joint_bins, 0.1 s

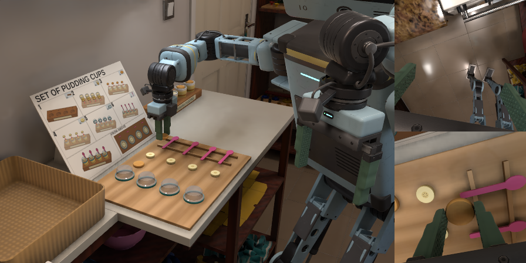R joints 91 78 -79 113 84 -86 94, 403 -424 938, -1 -1 -100, -86 -51 1, 36. L joints -15 140 40 80 129 -92 22, 507 362 1224, 0 0 -100, 0 -100 0, 110. Torso joints 462. Base. Camera 970 736 1560, -47 -77 -43, -86 51 2

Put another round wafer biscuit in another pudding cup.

126 140 129 128 131 131 116 72 128 128 128 128 128 128 128 255 128 128 128 128
